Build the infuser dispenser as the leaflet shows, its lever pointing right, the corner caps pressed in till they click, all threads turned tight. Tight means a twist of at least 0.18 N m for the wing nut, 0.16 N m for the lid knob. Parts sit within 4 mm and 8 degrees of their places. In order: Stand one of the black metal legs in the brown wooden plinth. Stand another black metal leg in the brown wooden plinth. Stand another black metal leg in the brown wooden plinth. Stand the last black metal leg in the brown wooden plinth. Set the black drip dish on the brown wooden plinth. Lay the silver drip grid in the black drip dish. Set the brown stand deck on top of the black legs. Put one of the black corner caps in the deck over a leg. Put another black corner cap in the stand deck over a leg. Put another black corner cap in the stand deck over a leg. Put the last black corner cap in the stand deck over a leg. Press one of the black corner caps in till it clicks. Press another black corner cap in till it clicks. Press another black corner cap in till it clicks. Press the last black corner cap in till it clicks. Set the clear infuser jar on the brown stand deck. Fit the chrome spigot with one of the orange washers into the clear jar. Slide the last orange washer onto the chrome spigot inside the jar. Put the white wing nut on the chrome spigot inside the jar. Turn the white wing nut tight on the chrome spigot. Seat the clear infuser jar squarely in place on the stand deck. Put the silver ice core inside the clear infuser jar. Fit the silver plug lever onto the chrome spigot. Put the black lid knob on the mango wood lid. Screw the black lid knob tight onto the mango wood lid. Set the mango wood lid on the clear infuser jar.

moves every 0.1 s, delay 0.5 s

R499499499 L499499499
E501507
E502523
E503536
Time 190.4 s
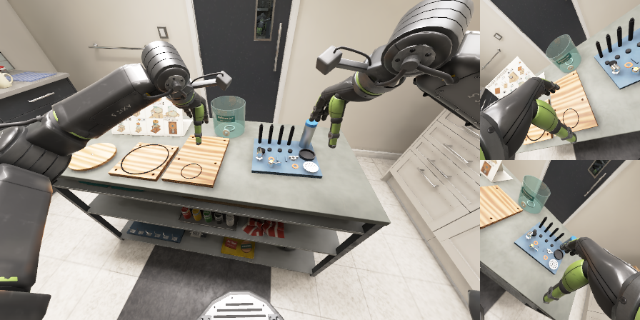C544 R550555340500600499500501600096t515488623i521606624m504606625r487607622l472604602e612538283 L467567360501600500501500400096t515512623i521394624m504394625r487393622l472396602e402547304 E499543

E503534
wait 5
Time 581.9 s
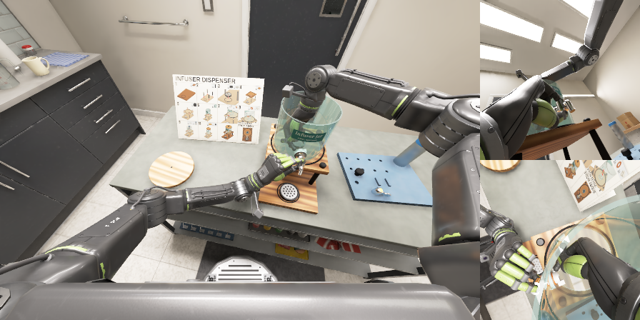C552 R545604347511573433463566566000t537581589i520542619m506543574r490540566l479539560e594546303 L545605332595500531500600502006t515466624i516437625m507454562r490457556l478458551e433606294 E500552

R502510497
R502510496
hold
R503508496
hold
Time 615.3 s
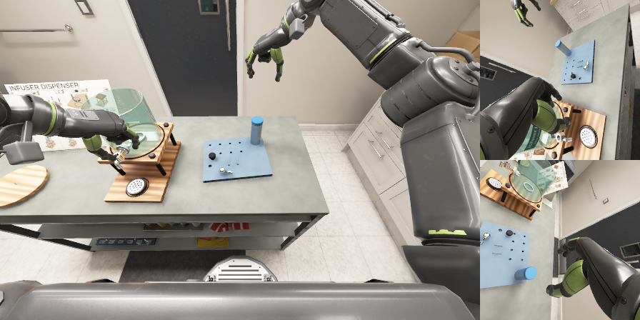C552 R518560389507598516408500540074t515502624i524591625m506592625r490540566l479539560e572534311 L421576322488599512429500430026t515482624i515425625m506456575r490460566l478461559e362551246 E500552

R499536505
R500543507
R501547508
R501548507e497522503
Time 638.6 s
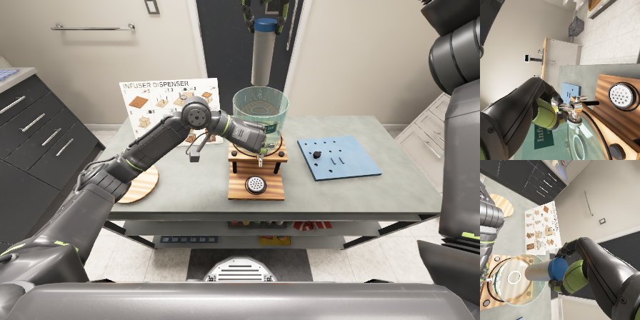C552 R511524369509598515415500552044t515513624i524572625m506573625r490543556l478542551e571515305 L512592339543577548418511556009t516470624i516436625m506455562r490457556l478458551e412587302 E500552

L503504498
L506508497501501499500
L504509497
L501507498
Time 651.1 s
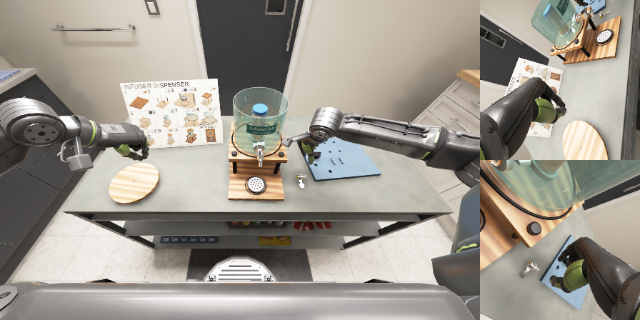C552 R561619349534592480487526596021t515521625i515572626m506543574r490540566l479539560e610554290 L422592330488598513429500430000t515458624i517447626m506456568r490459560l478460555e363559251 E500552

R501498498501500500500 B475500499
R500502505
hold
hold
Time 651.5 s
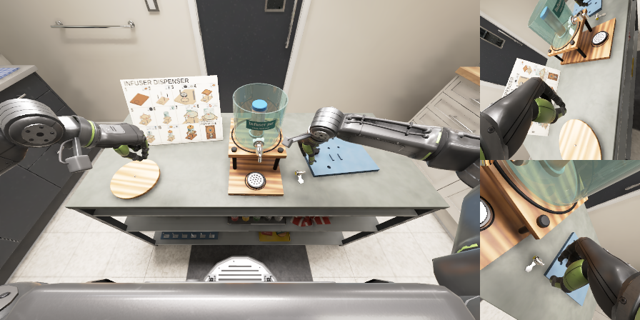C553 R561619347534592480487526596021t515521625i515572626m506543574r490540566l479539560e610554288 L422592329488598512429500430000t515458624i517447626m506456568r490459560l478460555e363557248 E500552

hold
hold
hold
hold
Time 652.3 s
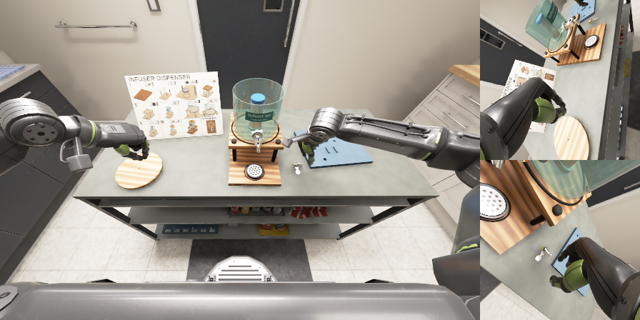C552 R561618348534592481487525596021t515521625i515572626m506543574r490540566l479539560e610554290 L422592330488598513429500430000t515458624i517446626m506456568r490459560l478460555e363558250 E500552

R500515512
R500520515
R501520517
R500520517 L500499499
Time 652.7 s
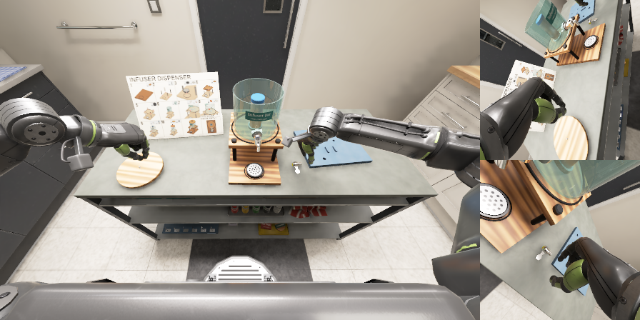C552 R562619349534592480487525596021t515521625i515572626m506543574r490540566l479539560e610554290 L422592331488598512429500430000t515458624i517446626m506456568r490459560l478460555e363559251 E500552

R500520517500500500500
R500520516
R500518514
R500511509
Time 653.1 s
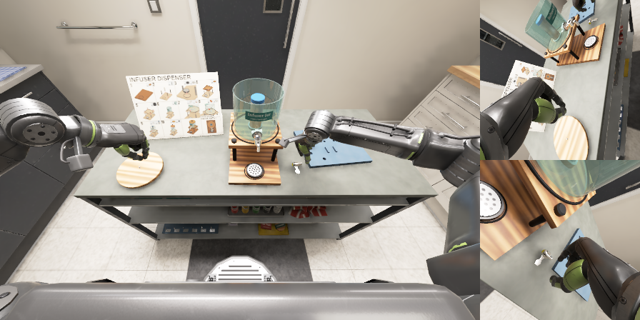C552 R562626355534592480487526596021t515521625i515572626m506543574r490540566l479539560e606558294 L422592330488598513429500430000t515458624i517446626m506456568r490459560l478460555e363559251 E500552

hold
R501499499
hold
R501500498
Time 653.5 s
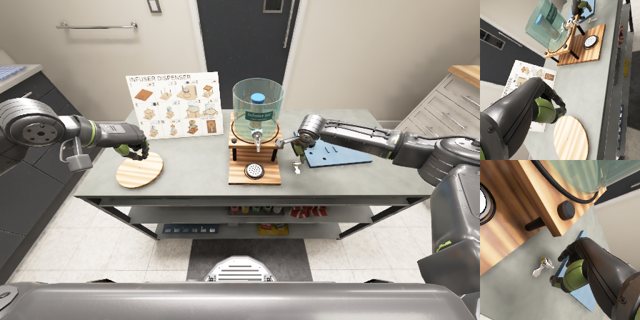C552 R561635362534592479487526596021t515521625i515572626m506543574r490540566l479539560e601562297 L422592330488598513429500430000t515458624i517446626m506456568r490459560l478460555e363558251 E500552

R500505498
R500511497
R500513496500499500500
R500513496e498503501
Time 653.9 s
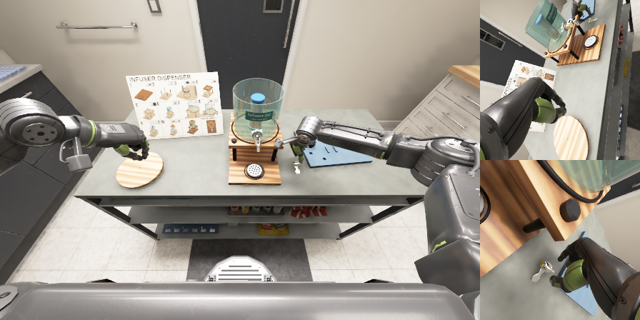C552 R562636363534592480487526596021t515521625i515572626m506543574r490540566l479539560e600563298 L422592330488598513429500430000t515458624i517446626m506456568r490459560l478460555e363558251 E500552

R500512497
R500509499
R500509499
R500508499
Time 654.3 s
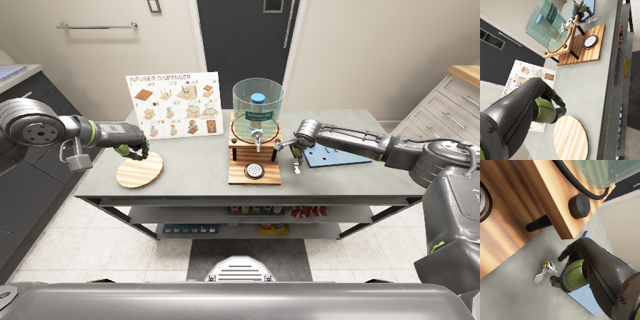C552 R561640362534592480486526596021t515521625i515572626m506543574r490540566l479539560e600565297 L422592330488598513429500430000t515458624i517446626m506456568r490459560l478460555e363558251 E500552

R501505499
Ri500502500
Ri501503500
hold
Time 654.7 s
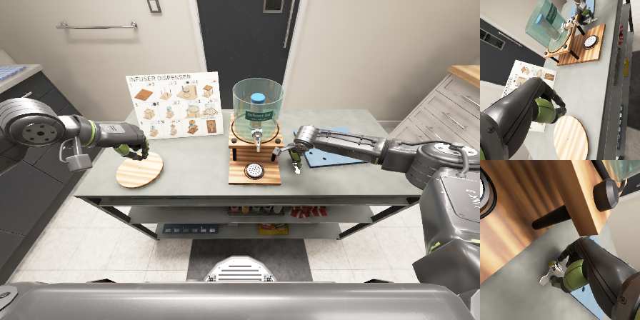C552 R561645362534592480486526596021t515521625i515572626m506543574r490540566l479539560e599566298 L422592330488598513429500430000t515458624i517446626m506456568r490459560l478460555e363558251 E500552

R501503497t500506500i500498501
Ri500498501
R500502496t500506500i500498501
Rt500505500i501495500
Rt500505500i501494500
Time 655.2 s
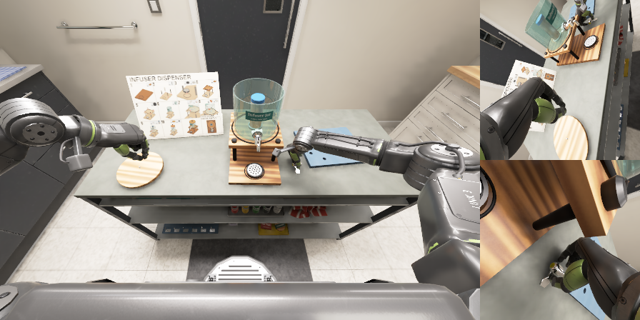C552 R561646363534592481486525596020t515521625i515570624m506543574r490540566l479539560e599567298 L422592330488598513429500430000t515458624i517446626m506456568r490459560l478460555e363558251 E500552

Rt500505500i501494500
Rt500503499i500496499
R502502496t501508497i502492497m500500498r500500498l500500498
R502501497t501512496i502487496m500500497r500500497l501500497
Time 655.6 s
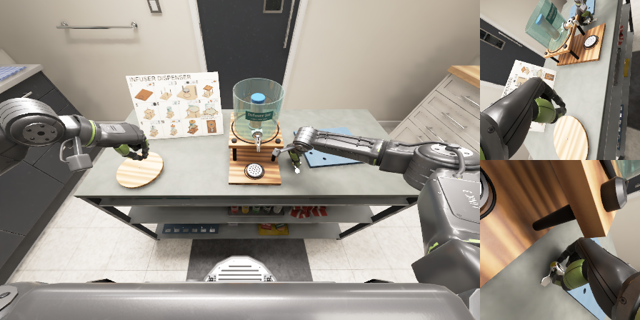C552 R561646363534592481486525596013t515528625i515568626m506543574r490540566l479539560e599567298 L422592330488598513429500430000t515458624i517446626m506456568r490459560l478460555e363558251 E500552

R502499497t501513496m500500497
R501496498m500500497r500500497l501501497
R501493499t501511497i501490497m500500497r500500497
R502489498t501506499i501494499m500500497l500500498
R504487496t501505499i501496499m500500497r500500497l500500498
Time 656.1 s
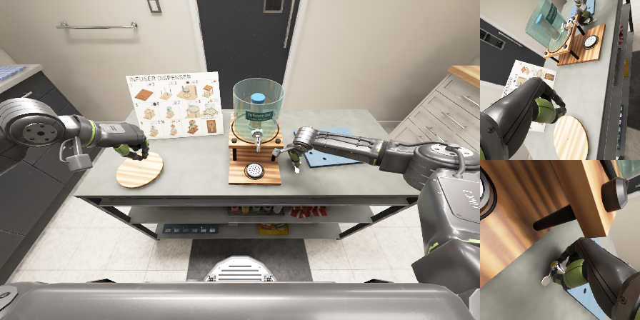C552 R561646362534592481486525596011t515529624i515566625m506543573r490540565l478539559e599567298 L422592330488598513429500430000t515458624i517446626m506456568r490459560l478460555e363558251 E500552

R505485493m500500497r500501498
R505484491l500501499
R505486491m500501498
R504490493
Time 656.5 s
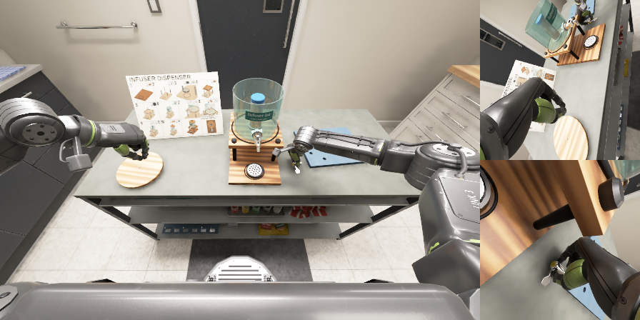C552 R561644362534592480486526596010t515529624i515565625m506543569r490540561l479540555e600566297 L422592330488598513429500430000t515458624i517446626m506456568r490459560l478460555e363558251 E500552

R502494496
hold
hold
hold
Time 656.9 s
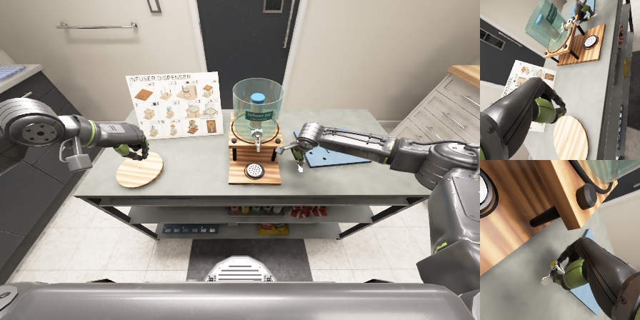C552 R563638359534592480486526596011t515529624i515566625m507544566r490541559l479540554e603563295 L422592330488598513429500430000t515458624i517446626m506456568r490459560l478460555e363558251 E500552

hold
hold
hold
R500500499
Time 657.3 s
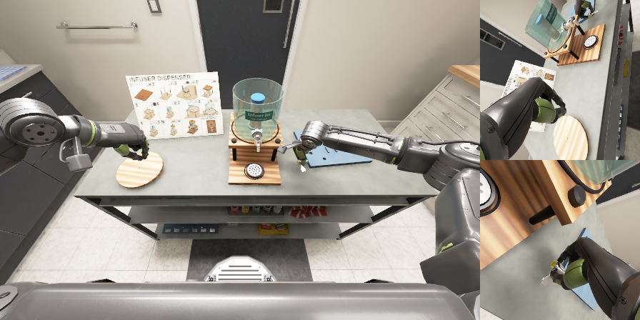C552 R563636358534592480486526596011t515529624i515566625m507545565r490541559l479541553e604562294 L422592330488598513429500430000t515458624i517446626m506456568r490459560l478460555e363558251 E500552

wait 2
Lt500497498
hold
Lt502497499i500497501m500500501
Lt523488495i498473503m499504514r500502504l501500501
Lt541475484i501439494m498479547r499497533l501502516
Lt543463471i506423477m497427553r495459558l494485542
R501499499 Lt525457461i509437468m499395521r492404539l485445545
Lt501460463i508469478m500415491r493400504l479419515
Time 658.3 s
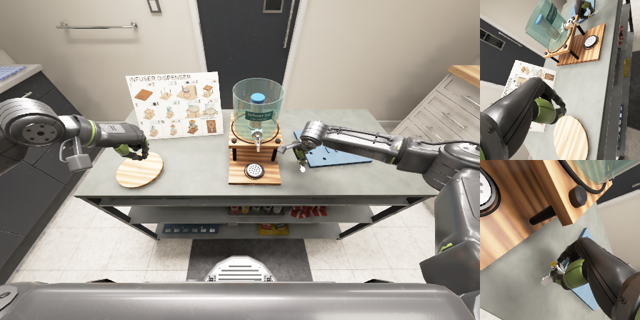C552 R563637358534592480486526596011t515529624i515566625m507545565r490541559l479541553e604562294 L422592330488598513429500430000t515458623i517447626m506456568r490459560l478460555e363558251 E500552

Lt494476477i505490490r497435478l485434490
Lt496490490i501501502m500491493l494469484
Lt499505505i494522518m499520511r501504503
Lt496521513i491555527m499568514r502549521l502516510
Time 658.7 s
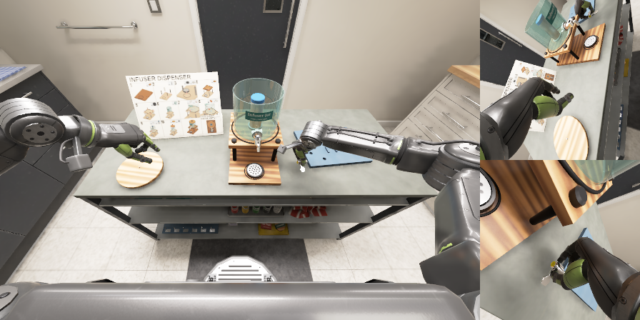C552 R563637358534592480486526596011t515529624i515566625m507545565r490541559l479541553e604562294 L422592330488598513429500430026t563422597i522369610m504392627r486421620l474446597e363558251 E500552

Lt484536513i492578521m501596482r505591502l511560511
Rt502505499m500500501r499501500 Lt471545502i498569507m503577455r507589463l518577482
Lt472538494i501540497m502536453r506552451l515559463
Lt480524495r503514467l510522462
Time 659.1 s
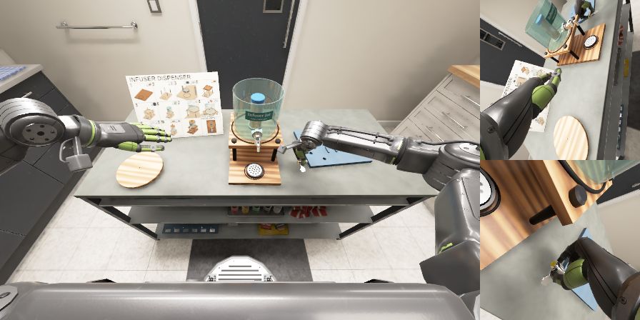C552 R563637358534592480486526596011t515529624i515566625m507545565r490541559l479541553e604562294 L422592330488598513429500430023t558399576i524365606m504357612r483358600l458381589e363558251 E500552

Lt490511496i500504499
Lt494502497i500501500r500500494l501500493
R502497496 L502500501t498500498i500501500
R504492491 L505501504500502500500t499500498
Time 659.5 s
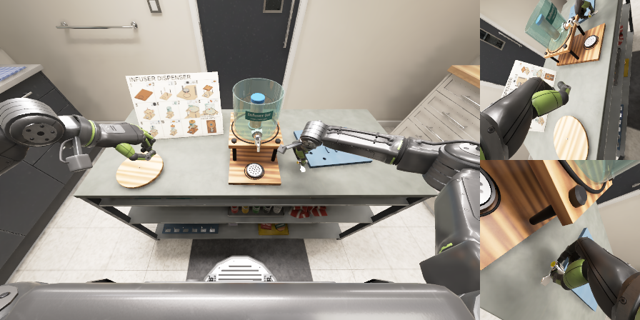C552 R563637358534592480486526596011t516529624i515566625m507544566r490541559l479541554e604562294 L422592330488598513429500430000t537438586i517442627m505454588r489455590l471453589e363558251 E500552

R507487485 L509503507500503500500
R509483479 L512504510499504500500t499500499r500500499
R507479477501502503500e518487483 L514505513499505500500
R502475479504505507500 L514505514500506500500
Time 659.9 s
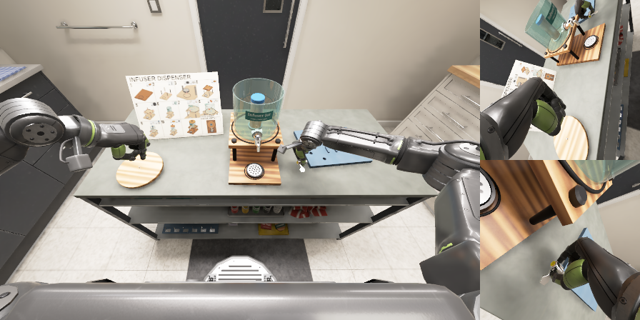C552 R563637358534592480486526596011t517529624i515566625m507544566r490542559l478541554e605562294 L422592330488598513429500430000t522455582i517451625m506456574r490460568l477461561e363559251 E500552

R496476484506508510500t500507498i501493498r500500499 L513505513500505500500
R491480490507510513500t499505499i500495499m500500499l500500499 L513505513499505499500
R487483496508510514500 L513506513499505499500
R485485498508511515500 L513506513500505500500
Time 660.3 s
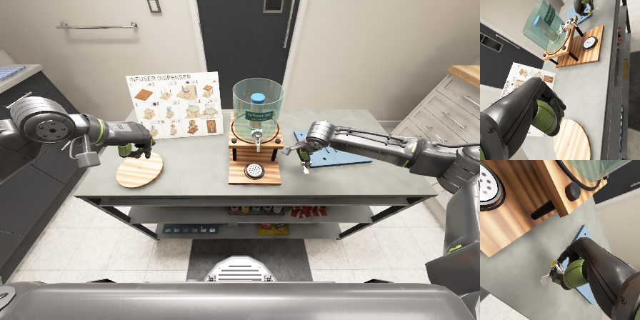C552 R566631351534592481486525596011t517529624i515566625m507544566r490542559l478541554e611558288 L426594334489599512425500433000t521456580i518453624m506456574r490460566l478461560e366566259 E500552

R485485498509511516500l501500500 L513505513500505500500
R485485498509511516500m500500501 L513505513499505500500
R484485498509511515500 L513505513499505500500
R484485498509511515500 L513505513500505499500
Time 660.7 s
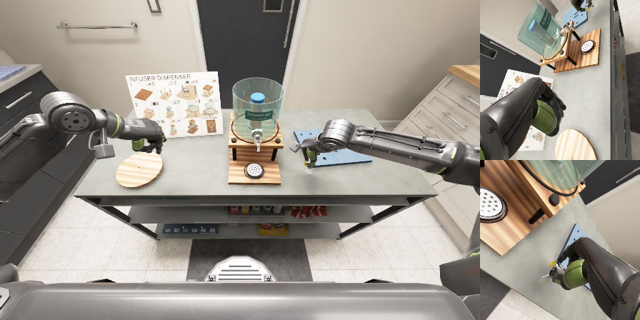C552 R562621346514598488496512599011t516529624i515566625m507544565r490542558l478541553e616556281 L432597341491599512420499440000t521456580i518453624m506456574r490460566l478461560e371572268 E500552

R484485498509512516500 L513505513500505499500
R484486498509512516500 L513505513500505500500
R483486498509511516500 L513506513500505500500
R483486498509511516500 L513506513499505499500
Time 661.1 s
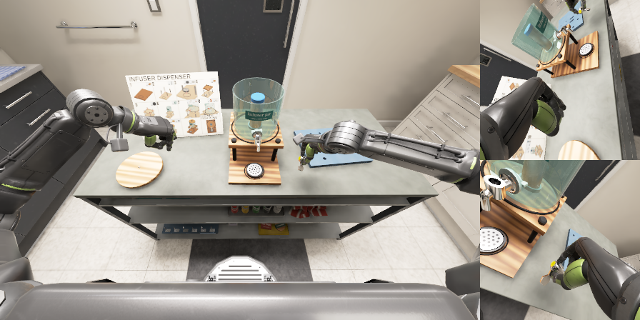C552 R555616346492600499509501600011t516529624i515566625m507544566r490542558l479541553e619558277 L437599346491599511416499446000t521456580i518453624m506456574r490460566l478461560e376577276 E500552

R484486497509512515500 L513505513499505499500
R483486497509512515500e495508505 L513505513500505500500
R483487498510511516500e493509506 L513505514500505500500
R483487498510511516500 L513505514500505500500
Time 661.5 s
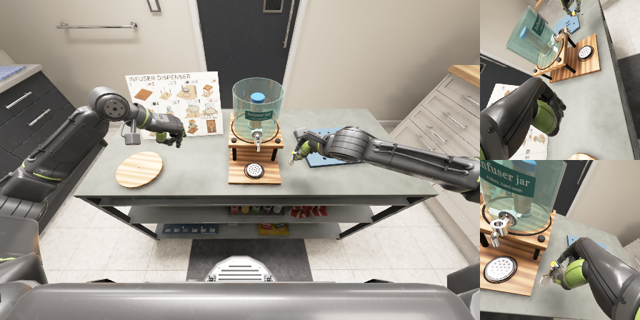C552 R547609347472595516527492596011t515529624i515566625m507544566r490542558l479541553e620560275 L443602352493599511412499453000t521456580i518453624m506456574r490460566l478461560e382579282 E500552

R483487498509511516500 L513506513499506500500
R482487497509511516500 L513505513499505499500
R482487497509512515500 L513505513500505499500
R481487498509512515500 L513505513500505499500
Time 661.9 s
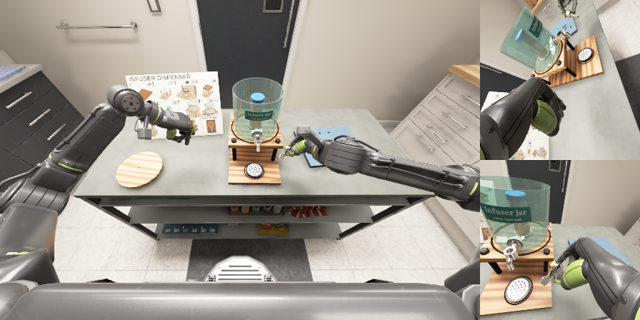C552 R539604347456583535545487588011t515529624i515566625m507544566r490542558l479541553e618565276 L449605358494599510409499459000t521456580i518453624m506456574r490460566l478461560e389581289 E500552

R481487498509511516500 L513506513500505500500
R481487498509511516500 L513505513500505500500
R481489500509511515500e471530514 L513505513500505500500
R480492503509510513500e467534510 L512505513499505499500
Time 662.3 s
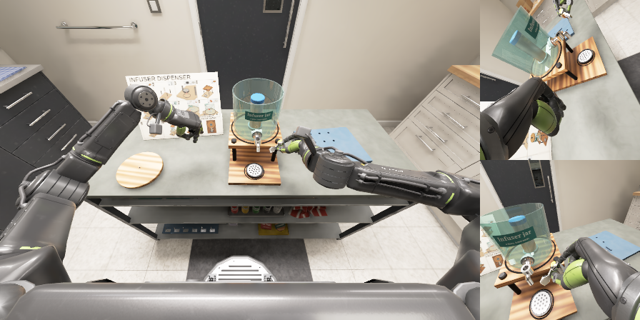C552 R532598347446565553562488578011t515529624i515566625m507544566r490542558l479541553e613572280 L455608365496600509406499467000t521456580i518453624m506456574r490460566l478461560e396582295 E500552

R483496507507508510500e469532505 L512505513499505499500
R487501510504505506500e476526500 L513505513500505500500
R490505511e483521497 L514506513500505500500
R492505511e486517496 L514504513500505500500
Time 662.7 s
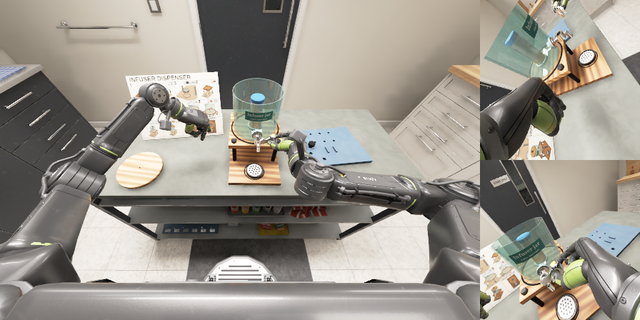C552 R523592347444544570576495564011t515529624i515566625m507544566r490542558l479541553e603584286 L461611370497600508403499474000t521456580i518453624m506456574r490460566l478461560e404581300 E500552

R494505510500500500500e489514496 L512504512499505500500
R495504508e491510497 L509503510500504500500
R497503505e494506498 L505502506
L502500501
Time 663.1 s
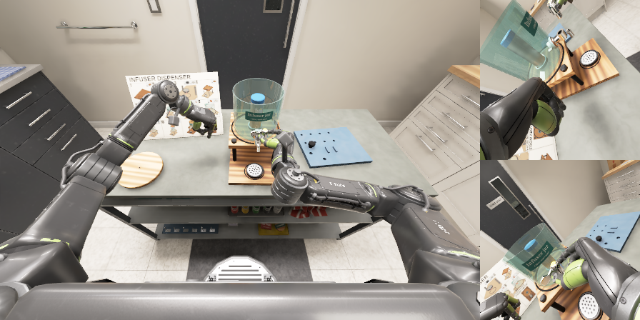C552 R517591351447531579583500556011t515529624i515566625m507544566r490542558l479541553e592595287 L466614376498600507402500482000t521456580i518453624m506456574r490460566l478461560e413579306 E500552

L500499499500500500500
hold
hold
L502497497503498501500
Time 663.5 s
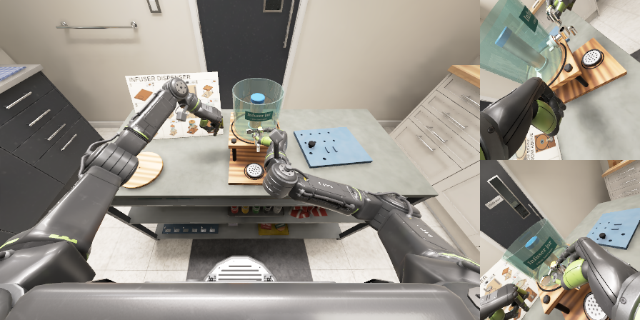C552 R514594356447531579583500556011t515529624i515566625m507544566r490542558l479541553e588600286 L471616381499600506401500488000t521456580i518453624m506456574r490460566l478461560e420577309 E500552

L503495494506494503500
L503494491509491505500
L503493490512489505500
L504492490513488506500
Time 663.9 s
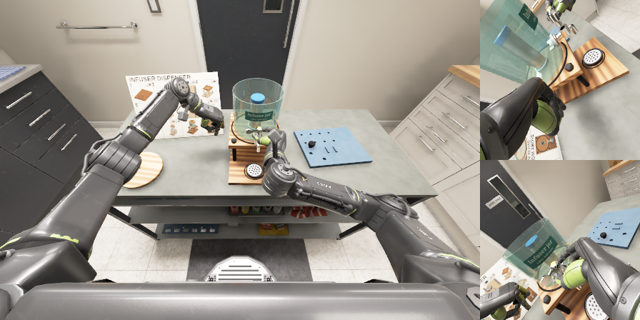C552 R514594356447531579583500556011t515529624i515566625m507544566r490542558l479541553e588600286 L471616382499600506401500488000t521456580i518453624m506456574r490460566l478461560e421577310 E500552

L505492490512488506500
L505492490512488506500
L505493491513488506500
L505493491512488506500
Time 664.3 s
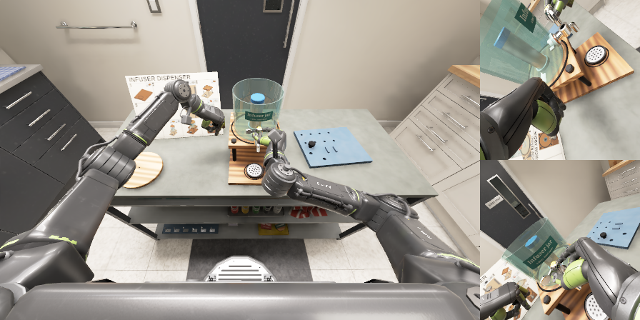C552 R514594356447531579583500556011t515529624i515566625m507544566r490542558l479541553e588600285 L472614380492598516402496479000t521456580i518453624m506456574r490460566l478461560e413580305 E500552

L506492491512488506500
L505492491513488506500
L505493492513488506500e505503501
L505493492512488506500
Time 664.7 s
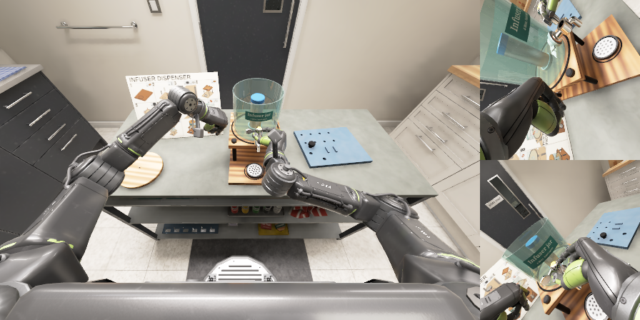C552 R514594356447531579583500556011t515529624i515566625m507544566r490542558l479541553e588600286 L473611377480593532408493460000t521456580i518453624m506456574r490460566l478461560e408583302 E500552

L505492492512488506500
L504494493511490505500
L503495495508493504500
L501497497504496502500
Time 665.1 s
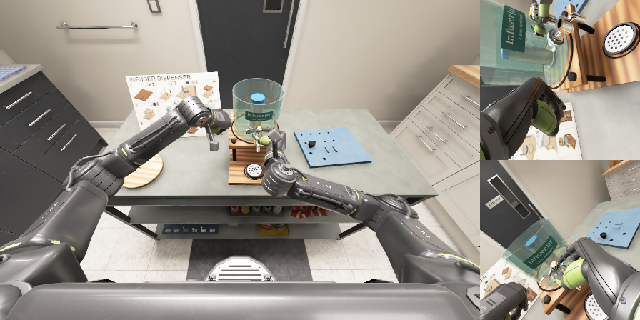C552 R514594356447531579583500556011t515529624i515566625m507544566r490542558l479541553e588600286 L475608374465583543418495443000t521456580i518453624m506456574r490460566l478461560e409585302 E500552

hold
hold
hold
L500498499
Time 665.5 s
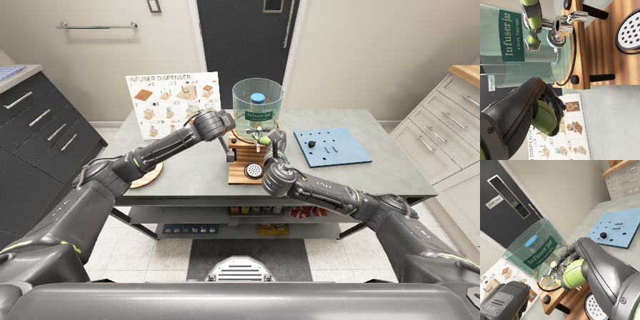C552 R514594356447531579583500556011t515529624i515566625m507544566r490542558l479541553e588600286 L476605372451572550429500430000t521456580i518453624m506456574r490460566l478461560e414586303 E500552

hold
L499498499
hold
hold
L499499499
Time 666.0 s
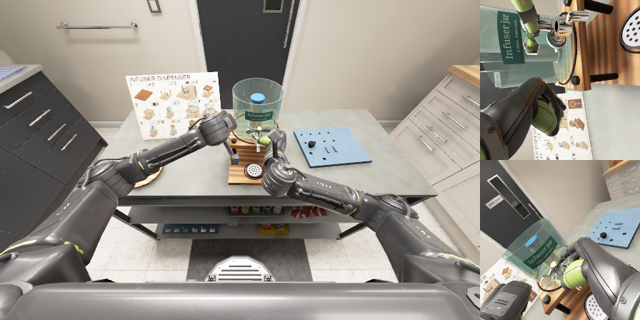C552 R514594356447531579583500556011t515529624i515566625m507544566r490542558l479541553e588600286 L476605372450571550430500429000t521456580i518453624m506456574r490460566l478461560e414587303 E500552

hold
hold
R499500498500500499500
R498501498500500497500
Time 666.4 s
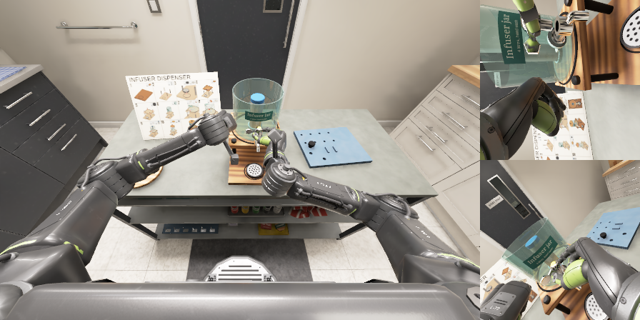C552 R514594356447531579583500556011t515529624i515566625m507544566r490542558l479541553e588600286 L476605372450571550430500429000t521456580i518453624m506456574r490460566l478461560e414587303 E500552

R498501498500500496500
R498501498500500496500
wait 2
R500499499
hold
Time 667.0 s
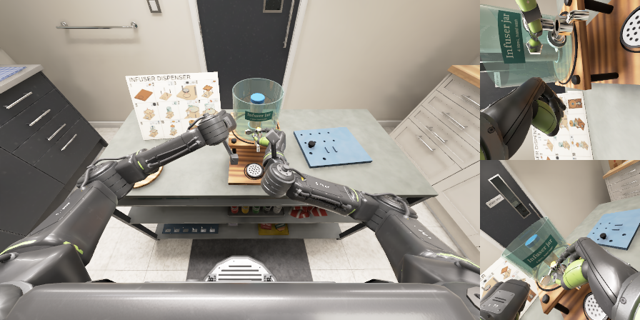C552 R514595356448533579583496556011t515529624i515566625m507544566r490542558l479541553e588600286 L476605372450571550430500429000t521456580i518453624m506456574r490460566l478461560e414587303 E500552

R500500499
R500501499
R500502499
R500503499
R500503499
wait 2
